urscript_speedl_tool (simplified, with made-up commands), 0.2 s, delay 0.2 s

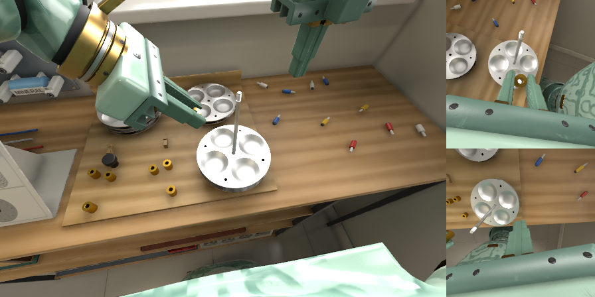R 116 165 259, 0 100 0, 94 0 33, 0. L -44 200 195, 58 80 17, 27 0 -96, 20. Base. Camera 438, 0 84 55, 100 0 0

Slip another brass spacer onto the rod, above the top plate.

right: speedl(in_tool([0.000, 0.000, 0.000, 0.00, 0.00, 0.00]), a=5)
right: rq_move(255)
left: speedl(in_tool([0.135, -0.015, 0.038, 0.05, -0.01, -0.06]), a=5)
left: rq_move(232)
set_base([0.000, 0.000, 0.00])
